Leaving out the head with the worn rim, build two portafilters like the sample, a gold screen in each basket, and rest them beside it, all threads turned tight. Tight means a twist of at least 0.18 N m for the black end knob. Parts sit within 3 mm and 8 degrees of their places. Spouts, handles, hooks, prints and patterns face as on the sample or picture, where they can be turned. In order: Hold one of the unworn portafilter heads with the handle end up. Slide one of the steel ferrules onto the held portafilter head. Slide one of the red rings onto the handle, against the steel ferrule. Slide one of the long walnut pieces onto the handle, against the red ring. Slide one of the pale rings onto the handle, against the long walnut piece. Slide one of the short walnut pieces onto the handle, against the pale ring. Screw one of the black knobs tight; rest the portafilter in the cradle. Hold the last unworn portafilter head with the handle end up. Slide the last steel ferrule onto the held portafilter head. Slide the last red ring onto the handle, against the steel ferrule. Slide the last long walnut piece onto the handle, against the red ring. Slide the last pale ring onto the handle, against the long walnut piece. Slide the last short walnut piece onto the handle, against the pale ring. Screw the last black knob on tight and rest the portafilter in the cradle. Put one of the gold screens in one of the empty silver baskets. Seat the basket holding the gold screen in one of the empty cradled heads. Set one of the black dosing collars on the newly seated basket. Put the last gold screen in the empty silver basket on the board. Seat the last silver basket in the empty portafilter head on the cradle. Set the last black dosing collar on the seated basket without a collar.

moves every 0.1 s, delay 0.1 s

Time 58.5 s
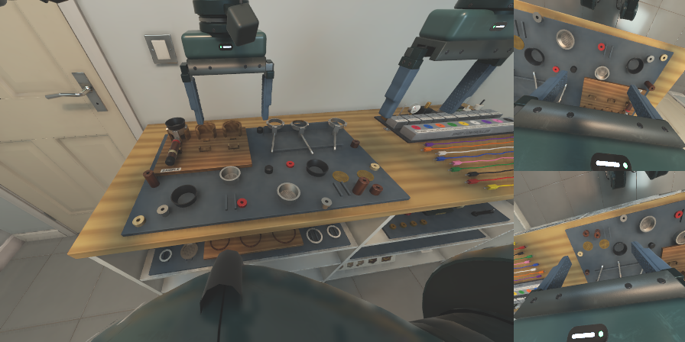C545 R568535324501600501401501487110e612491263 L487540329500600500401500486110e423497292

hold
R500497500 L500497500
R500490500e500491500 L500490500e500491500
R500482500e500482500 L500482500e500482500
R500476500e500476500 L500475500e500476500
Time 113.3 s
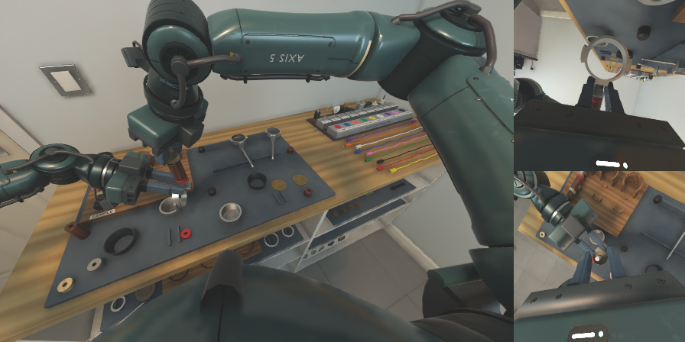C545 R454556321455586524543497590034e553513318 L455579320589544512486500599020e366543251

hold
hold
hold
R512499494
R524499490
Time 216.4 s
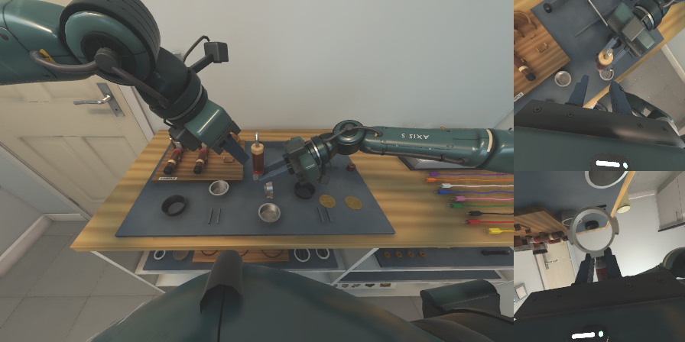C545 R500578327411544488513500401020e613539296 L488554318540586531565498424039e394511285

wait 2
L500500500
hold
B500499493
B501496482
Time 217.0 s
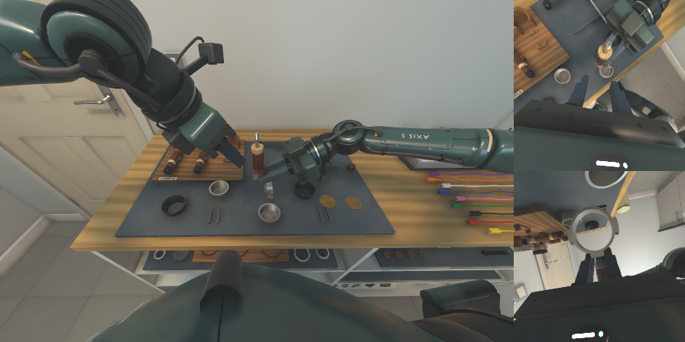C545 R500578327411544488513500401020e612539296 L487554317539587531565498424039e392511283

B501493468
B501490455
B501488444
B501486435
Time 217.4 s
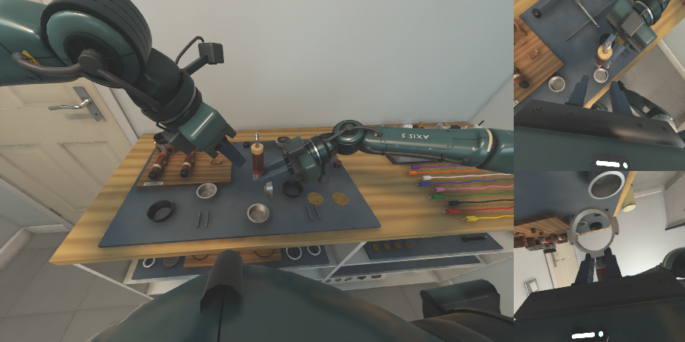C545 R500578327411544488513500401020e613539296 L487554317539587531565498424039e393511283

B501485429
B501484424
B502483421
B502483421
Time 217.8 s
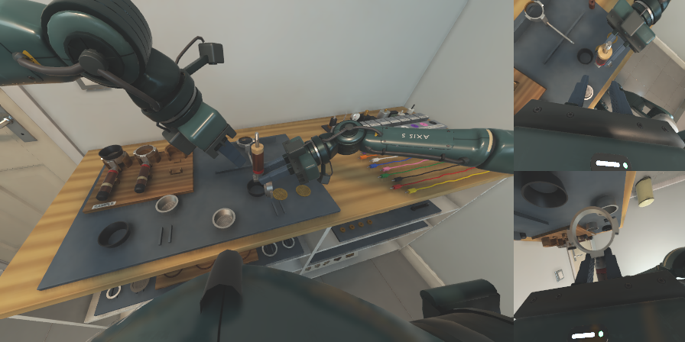C545 R500578327411544488513500401020e615539293 L487554317539587531565498424039e395511287

B501484424
B501485429
B501487437
B501489446
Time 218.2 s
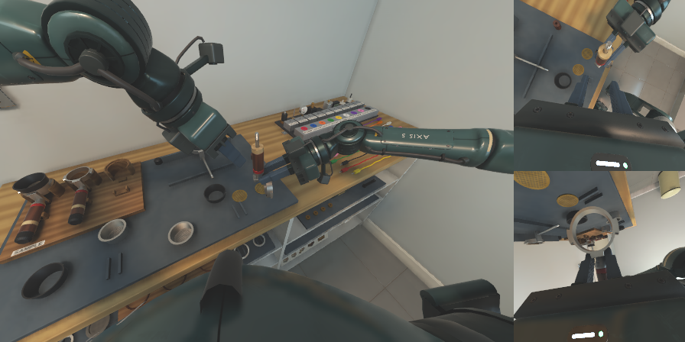C545 R500578327411543488513500401020e612539296 L487554317539587531565498424039e392511283

B501491457
B501493469
B501496483
hold
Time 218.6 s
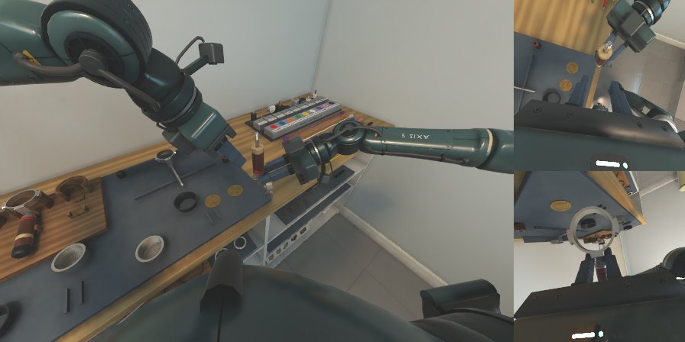C545 R500578327411543488513500401020e612539296 L487554317539587531565498424039e392511284

hold
hold
hold
hold
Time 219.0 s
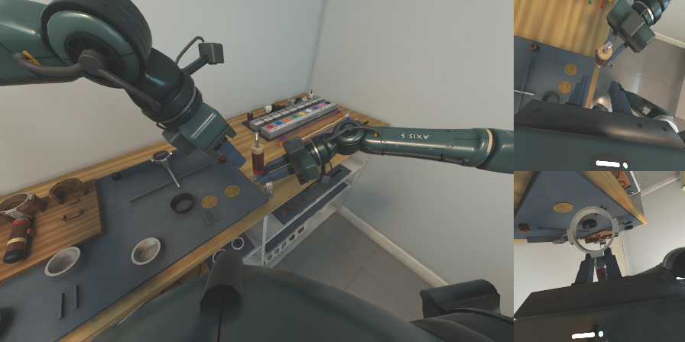C545 R500578327411544488513500401020e613539296 L487554317539587531565498424039e393511284

L496507510
L492515522
L489523534500501500500
L487528541500501501500
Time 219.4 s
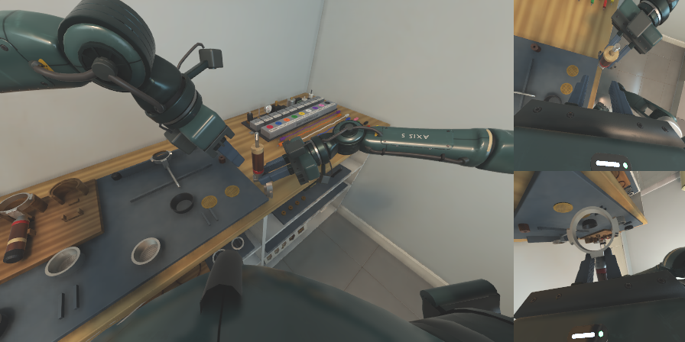C545 R500578327411544488513500401020e612539296 L486557321539587531565498424039e392513284

L485531544
L485530544
L485530545501501500500e503519508
L485530545501501501500e507517510
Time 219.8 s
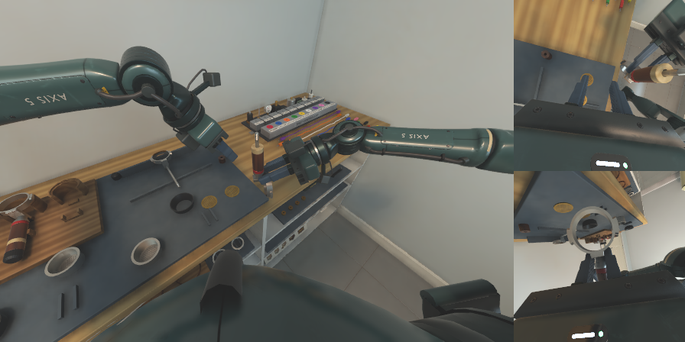C545 R500578327411544488513500401020e612539296 L480569339539587530564498423039e392523288

L485531545501501501500e509519511
L485530544e512518512
L485531544500501501500e514519512
L486529544
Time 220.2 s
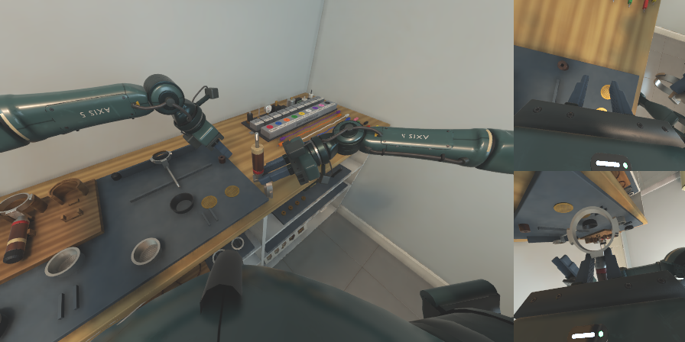C545 R500578327411544488513500401020e612539296 L474582357538587530563499422039e396530292

L487528542
L488526538501500500500
L491520529
L494513521
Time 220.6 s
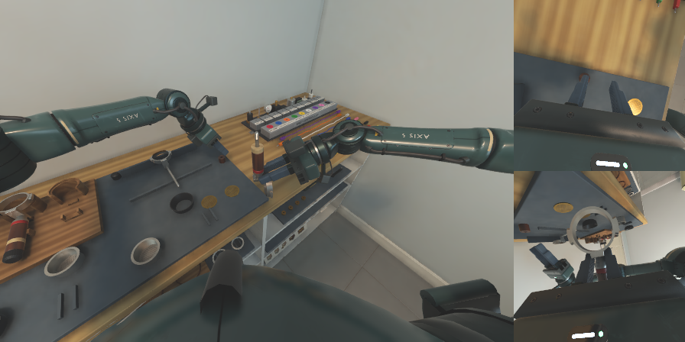C545 R500578327411544488513500401020e612539296 L468594375538588529562499421039e404539298

L497506511
hold
hold
hold
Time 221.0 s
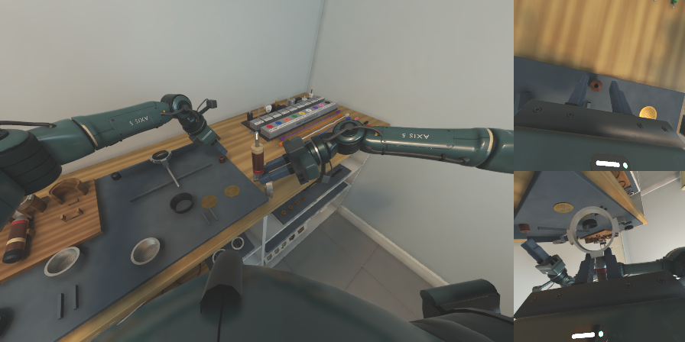C545 R500578327411544488513500401020e612539296 L466598380538588529562500421039e407542300

L500499500500501500500
hold
L500504500
L499513501500500501500
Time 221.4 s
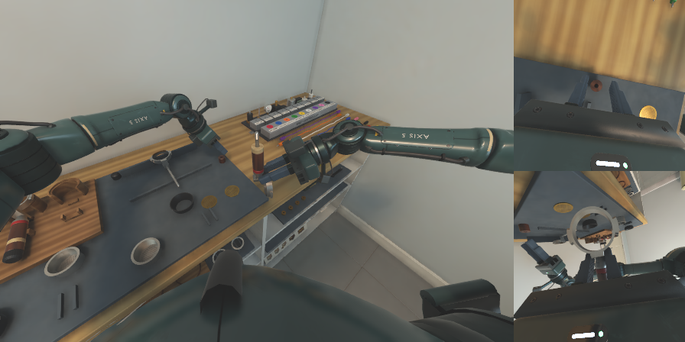C545 R500578327411544488513500401020e612539296 L466598380538588529561500421039e407542300

L498520501
L499520501
L500517500
L500513500
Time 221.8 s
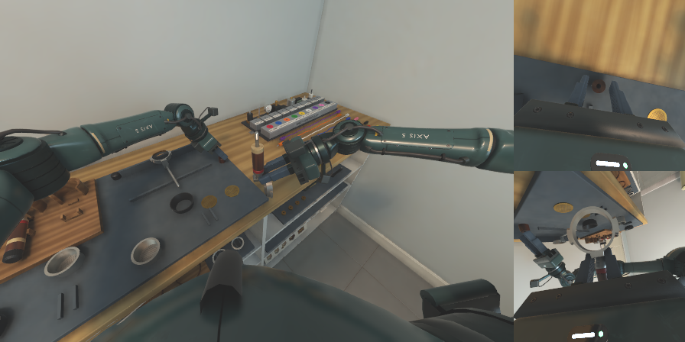C545 R500578327411544488513500401020e613539296 L466605381538588529561500421039e408545300

L500509500
hold
hold
L500500500500500500461
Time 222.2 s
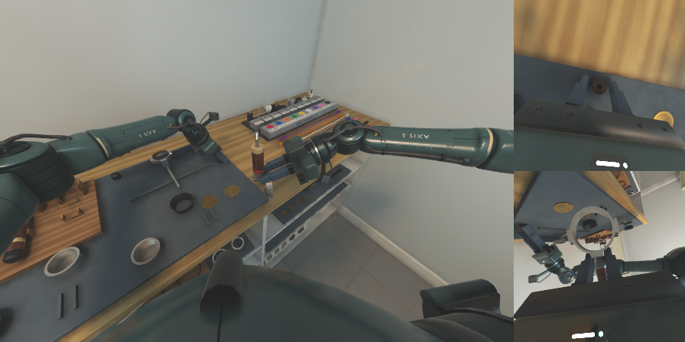C545 R500578327411544488513500401020e612539296 L466608381538588529561500421039e409547300

hold
hold
hold
hold
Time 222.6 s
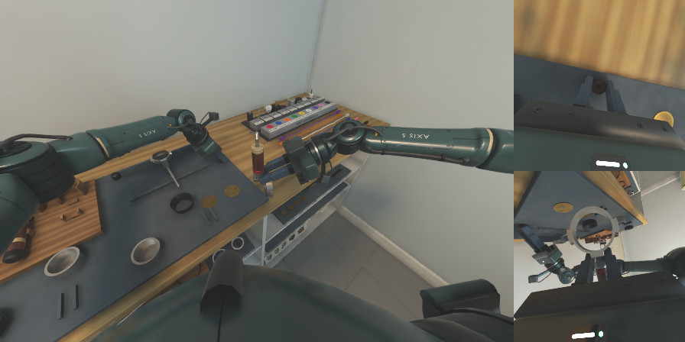C545 R500578327411544488513500401020e612539296 L466608381538588529561500421025e409547300

hold
L500487498
L501474495
L504462487
L506458476
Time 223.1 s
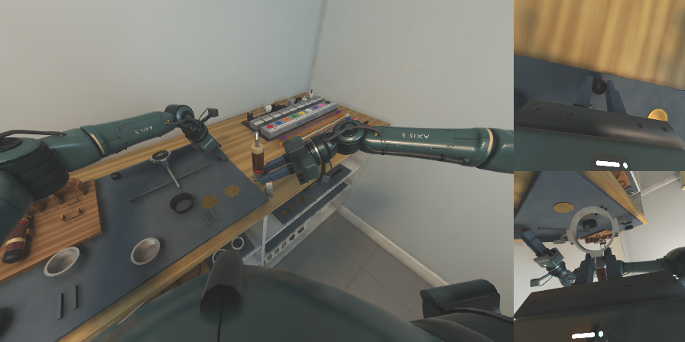C545 R500578327411544488513500401020e612539296 L466603380538588529561500421024e408545299

L508457468500499499500
L510459464
L511460463
L511460463e486473487
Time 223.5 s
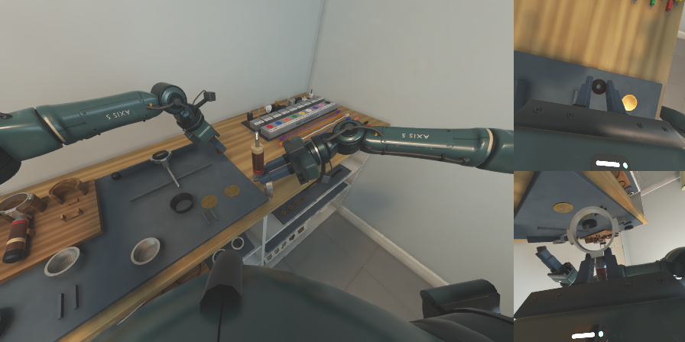C545 R500578327411544488513500401020e613539296 L469586368538588530562500422024e399535295

L510460462499499499500
L510460462
L510460463
L511460463
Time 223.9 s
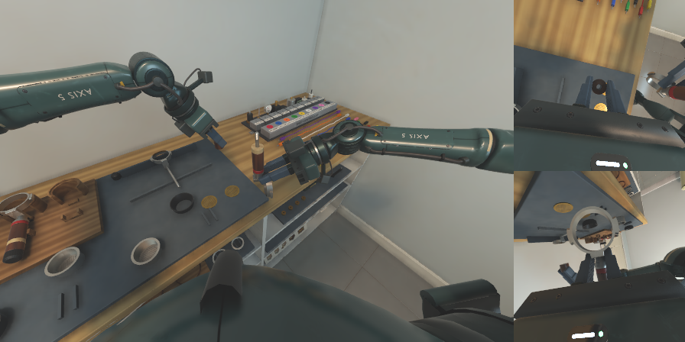C545 R500578327411544488513500401020e612539296 L473569352538587531563500422024e393524289

L511461463500499499500
L511461463
L512461463
L517463465
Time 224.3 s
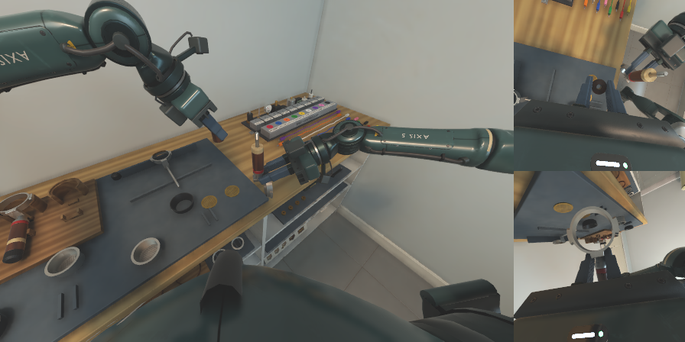C545 R500578327411544488513500401020e612539296 L477555339539587531564499423024e391515284

L526472471499499500500e514475500
L533482479e522477506
L532491487
L524497494500500499500
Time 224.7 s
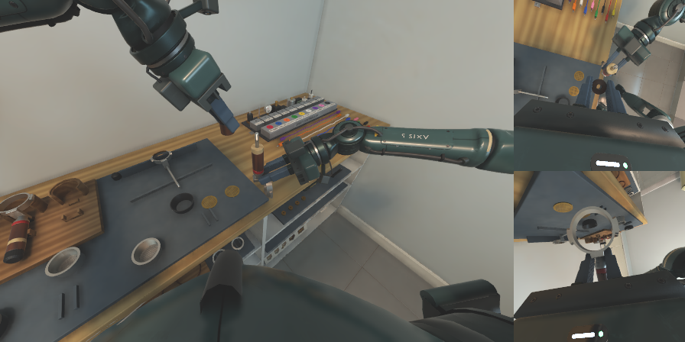C545 R500578327411544488513500401020e612539296 L487541325538587531565499424024e396506284

L512499498
L504500500
hold
hold
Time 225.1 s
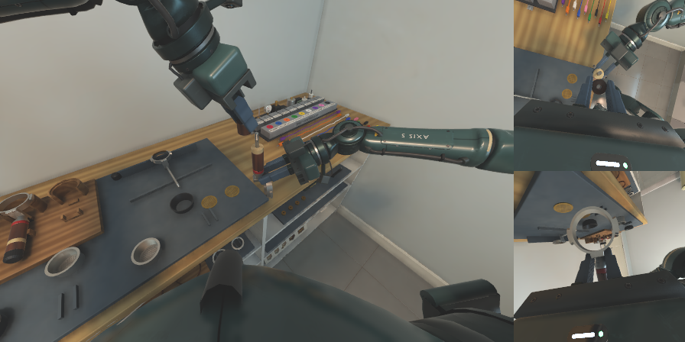C545 R500578327411544488513500401020e612539296 L494540323539587531565498424024e401504286

L506500506500500499500
L512500511
L513503511
L510505508
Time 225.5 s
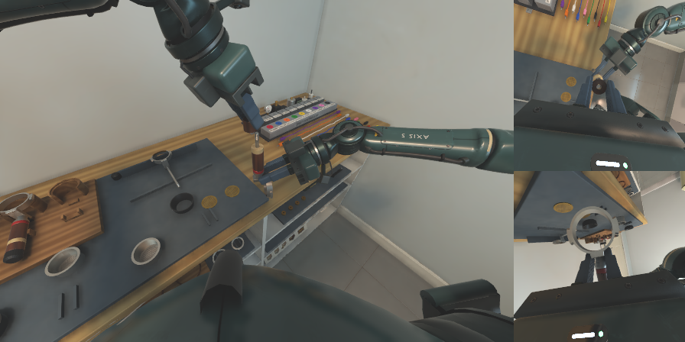C545 R500578327411544488513500401020e612539296 L497540326540586531565498424024e403504288

L505507504500500499500
L502509501
L500510500
L500509500
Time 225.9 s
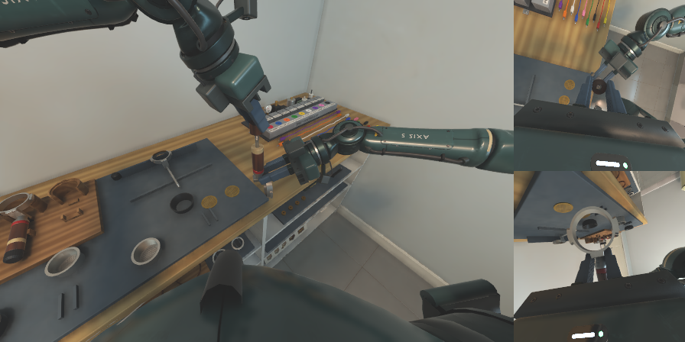C545 R500578327411544488513500401020e613539296 L499543328540586531565497424024e406505290

L500506500
hold
hold
hold
L500505500
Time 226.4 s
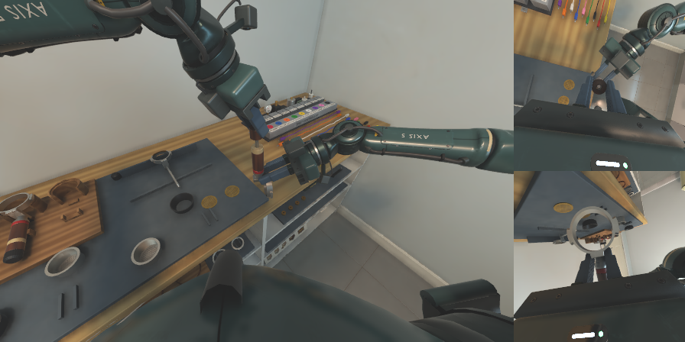C545 R500578327411544488513500401020e612539296 L499545328540586531565497424024e405506290

L501511500499500500500
L501513499
L501511499500500501515
L500507499
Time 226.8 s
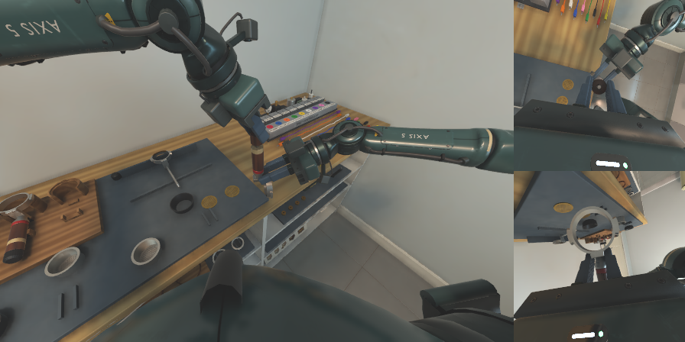C545 R500578327411544488513500401020e612539296 L499549327540586530565497424025e405508291

L500503500500500500500
hold
hold
hold
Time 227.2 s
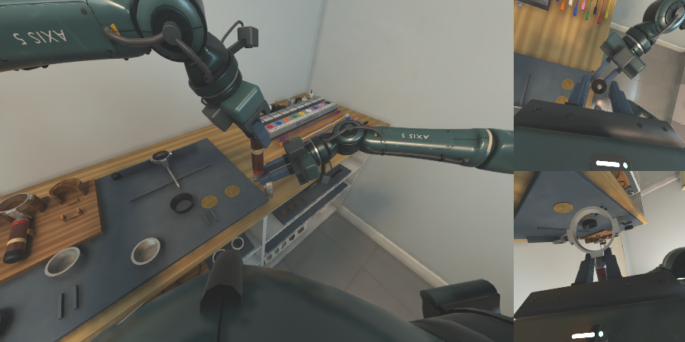C545 R500578327411544488513500401020e612539296 L499551327540587530565497424039e405508291

L490498491
L478498484
L464503484499501501500e469504480
L454509490498501503500
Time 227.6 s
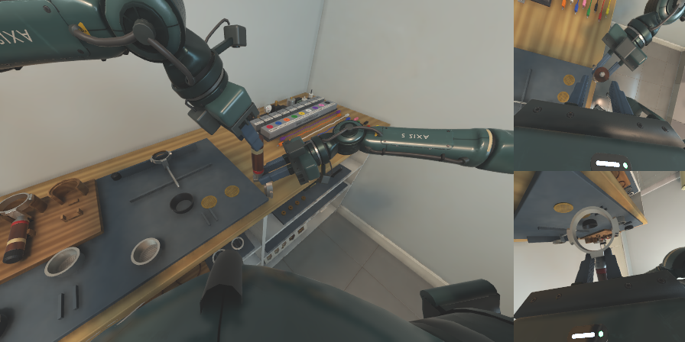C545 R500578327411544488513500401020e612539296 L493550323540586530565497424039e401508289

L449516502497502505500
L449520512497503506500
L450522516496503506500
L449522517496503506500
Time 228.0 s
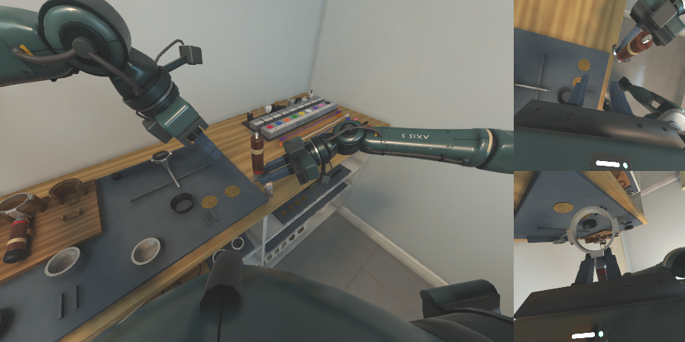C545 R500578327411544488513500401020e613539296 L475556324536590527563498422039e387515280

L449522517497503506500
L449522517497502506500e485512485
L449522517497502506500e488510487
L449521517497503506500e491509490
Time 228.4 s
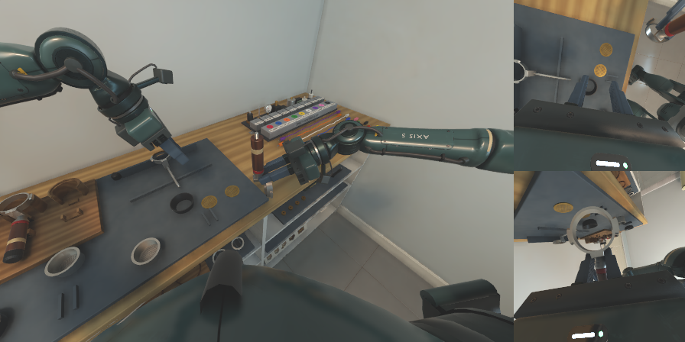C545 R500578327411544488513500401020e613539296 L451566332528594520559499420039e379522274

L449522517497503506500
L450521517497503506500
L450521516497502506500
L450521517497502506500
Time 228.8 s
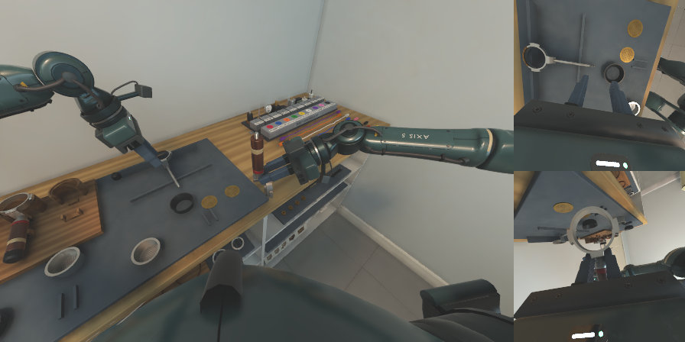C545 R500578327411544488513500401020e613539296 L430575339521597514556500417039e376526270

L449522517497503507500
L449521517497503507500
L449521516496503506500
L449521517497503506500
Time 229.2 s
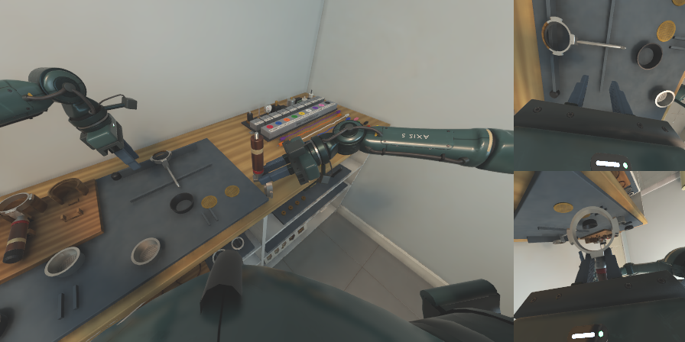C545 R500578327411544488513500401020e612539296 L409584346513599508552500415039e375530271

L450522517497503506500e508504512
L450521517497502506500
L452519517498502506500
L457518515498502505500
